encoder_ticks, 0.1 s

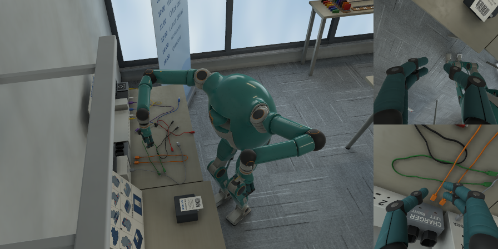R joints 86 72 -70 105 86 -82 -33, 488 -263 849, 1 -2 -100, 7 100 -2, 29, tips 0 -24 145, 12 22 146, -12 22 146. L joints 84 115 -61 122 -69 82 -60, 361 404 986, 1 -5 -100, 1 -100 5, 30, tips 0 24 145, 12 -23 146, -12 -23 146. Torso joints 431. Base. Camera 1098 1029 2312, -42 -59 -69, -79 61 -5
3028,2869,1254,3248,3030,1113,1673,29,0,-24,145,12,22,146,-12,22,146,3000,3355,1359,3433,1268,2980,1368,30,0,24,145,12,-23,146,-12,-23,146,431,0,0,2048

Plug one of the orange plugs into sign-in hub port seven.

3043,2828,1231,3138,3027,1122,1802,28,0,-23,145,12,22,146,-12,22,146,3001,3357,1360,3433,1269,2981,1367,30,0,24,145,12,-23,146,-12,-24,146,431,0,0,2048
